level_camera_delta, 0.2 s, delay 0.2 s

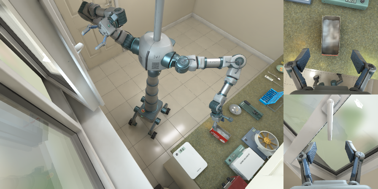R -244 438 553, -54 0 -84, -59 -71 39, 70. L 578 1102 360, 38 85 -38, -71 1 -70, 96. Base. Camera 2140, -2 86 51, 100 2 0

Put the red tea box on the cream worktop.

R500500500 L497497503500500500500 B500500500
